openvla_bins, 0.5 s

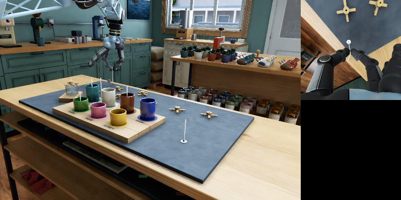R -216 -185 1297, -12 95 29, -95 -3 -31, 0, tips 0 -15 176, 30 122 160, 0 8 179, -30 121 160. Camera 365, 3 -95 -32

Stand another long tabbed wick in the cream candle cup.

130 113 113 128 128 128 0 128 128 128 128 122 133 128 129 128 128 124 131
